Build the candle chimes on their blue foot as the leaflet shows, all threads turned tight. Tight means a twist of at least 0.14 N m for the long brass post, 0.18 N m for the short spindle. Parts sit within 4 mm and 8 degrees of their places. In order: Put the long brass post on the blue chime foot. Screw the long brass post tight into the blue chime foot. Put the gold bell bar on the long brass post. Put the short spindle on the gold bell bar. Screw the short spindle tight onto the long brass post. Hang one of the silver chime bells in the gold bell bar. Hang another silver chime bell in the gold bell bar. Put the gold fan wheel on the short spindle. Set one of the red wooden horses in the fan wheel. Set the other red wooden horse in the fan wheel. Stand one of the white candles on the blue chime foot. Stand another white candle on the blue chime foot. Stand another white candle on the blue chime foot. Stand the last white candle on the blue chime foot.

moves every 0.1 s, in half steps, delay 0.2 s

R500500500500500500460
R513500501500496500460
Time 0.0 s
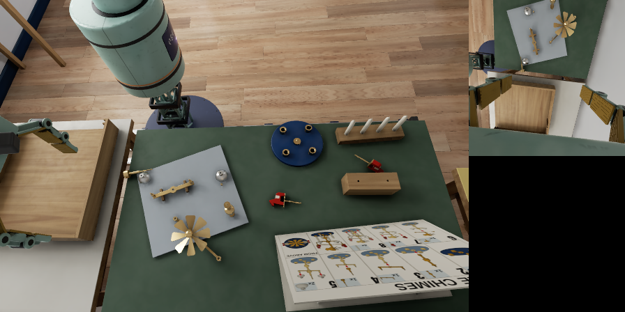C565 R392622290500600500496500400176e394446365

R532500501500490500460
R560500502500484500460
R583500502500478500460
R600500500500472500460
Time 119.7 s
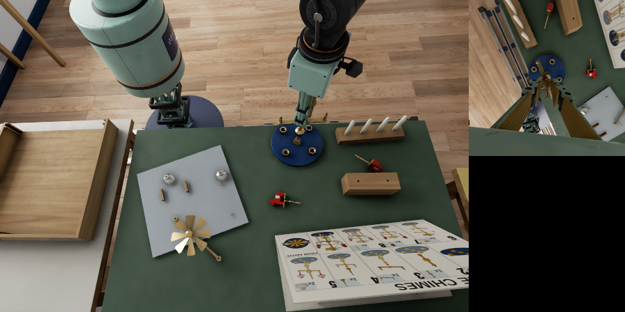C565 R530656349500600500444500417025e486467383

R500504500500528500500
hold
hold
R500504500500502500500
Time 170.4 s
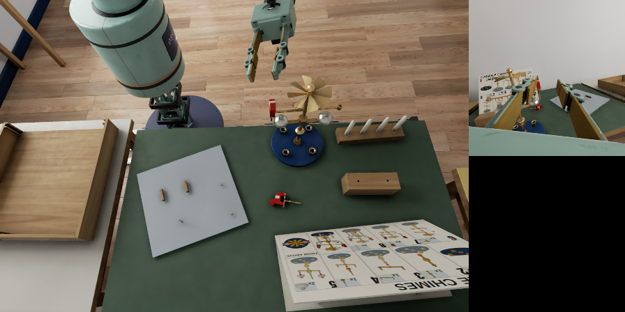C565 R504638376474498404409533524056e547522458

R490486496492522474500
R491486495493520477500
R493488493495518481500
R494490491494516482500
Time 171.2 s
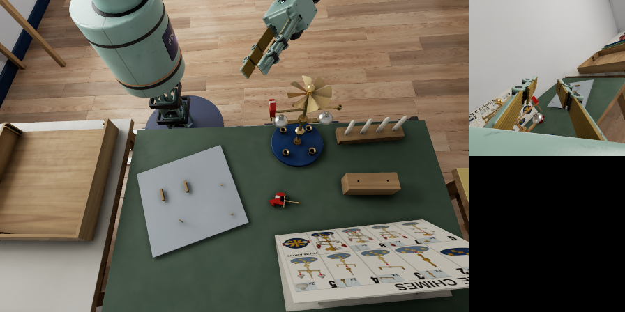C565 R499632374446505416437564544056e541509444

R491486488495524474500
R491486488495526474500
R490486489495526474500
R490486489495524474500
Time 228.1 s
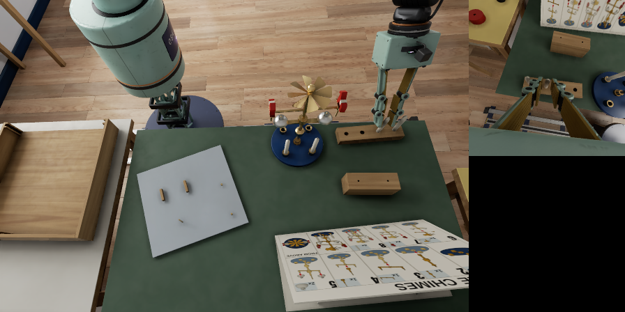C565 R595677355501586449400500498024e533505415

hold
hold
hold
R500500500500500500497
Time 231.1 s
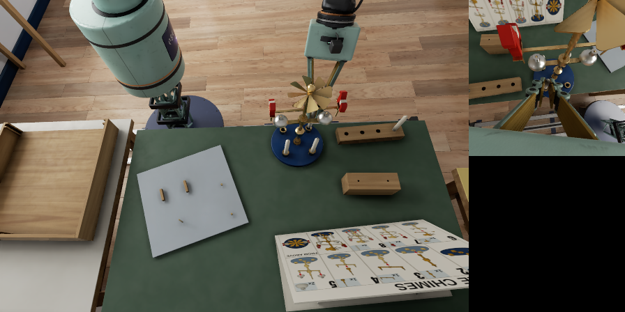C565 R541670361488587452403501526011e519484413

R500504500503500502500
R501508498506500501500
R499512497
R498516499
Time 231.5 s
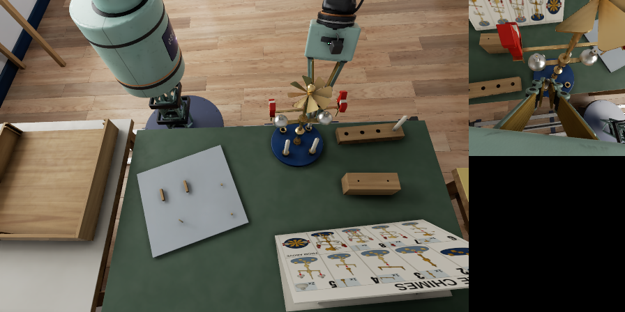C565 R541671361487588453403499526011e519484412

R499518502500498500500
R499518502
R500516500
R500514500
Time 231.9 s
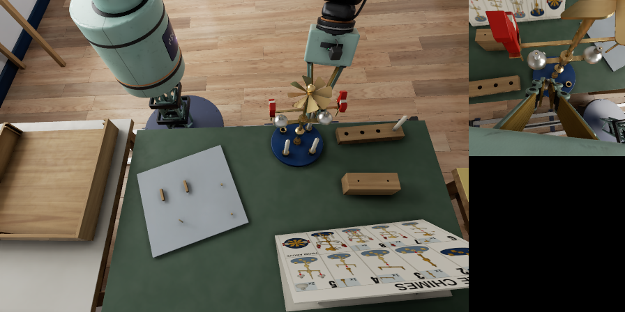C565 R541675361487588454403499525011e520487411

hold
hold
hold
R500506500
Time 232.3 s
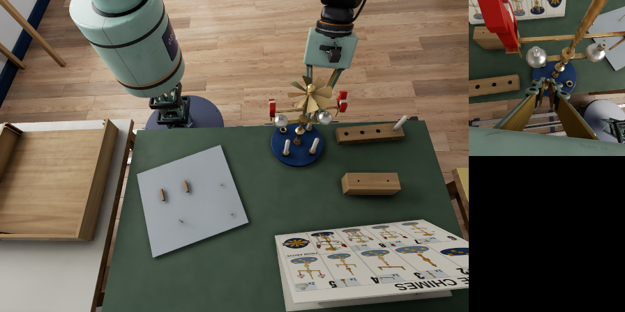C565 R541676361487588454403499525011e521488411

R500508500
R500510500
hold
hold
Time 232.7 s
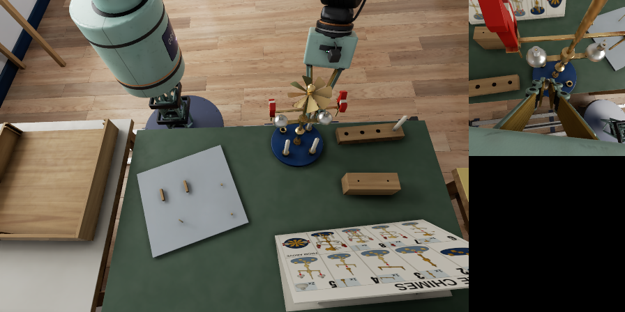C565 R541676361487588453403499525011e522489411

hold
R501506498
R501502498502500501510
R499500497500500500509
R498500499501500498500
hold
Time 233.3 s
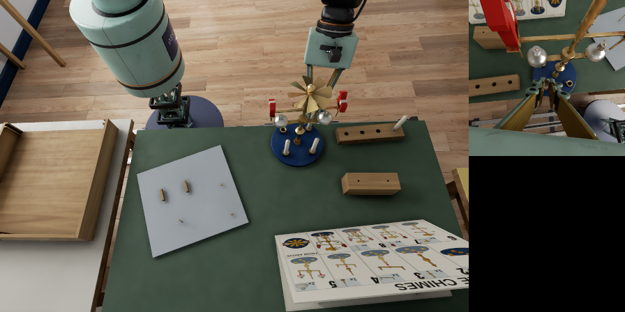C565 R541676361487588454403498525011e521489411

hold
hold
hold
hold
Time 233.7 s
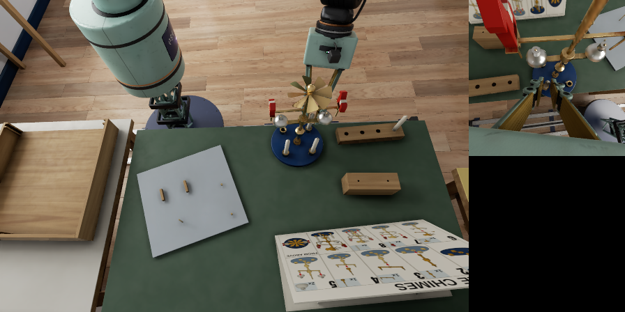C565 R541676361487588454403499525020e521488411

R504482509
R506462520
R509442531
R511438532501498503503
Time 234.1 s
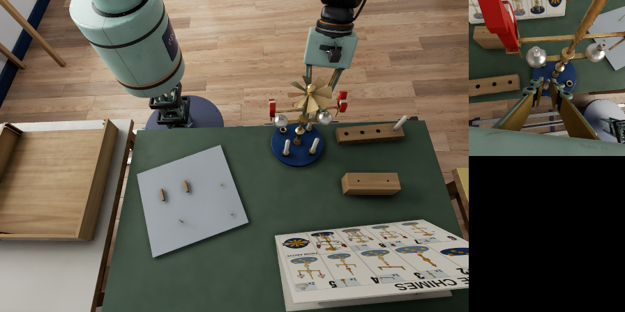C565 R542673362487588454403499525020e519485413

R517446527502486508500
R524462519502476513504
R525484508501470517500
R525498501501468517500
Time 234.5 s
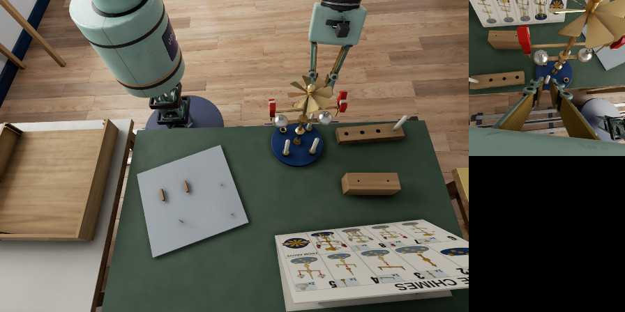C565 R545661369488588454402496517024e514476420

R527504498501466517500
R524504498502466515500
R523502500502468515500
R524502498501468514500
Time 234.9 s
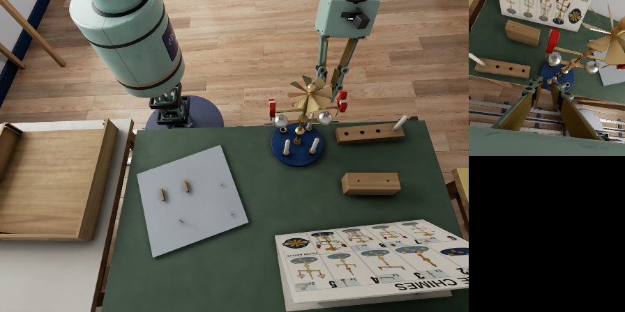C565 R551660369488587452402483493024e516478422

R524502498500468516500
R523502497501468517500
R524502498502468515500
R523502497502470513500
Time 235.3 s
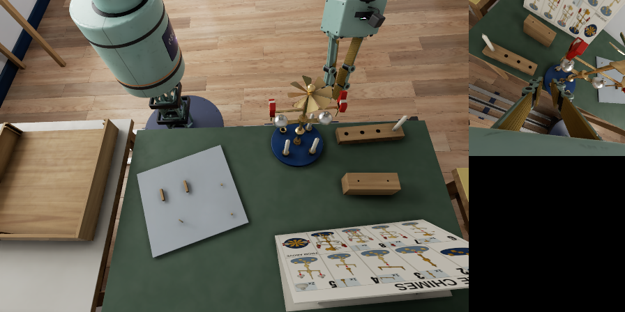C565 R556661369489586450410471469024e519480423

R519502500500474512500
R516502500500478512500
R519502500500478512500
R520502498500476512500
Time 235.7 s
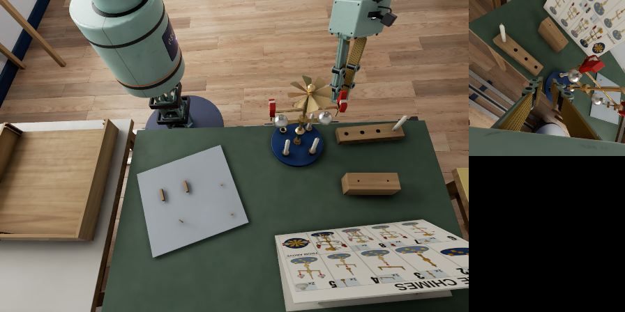C565 R560661369490586449422462451024e520482424

R520502498501472514500
R522502499500468516500
R524502498500468516500
R524502498500468516500
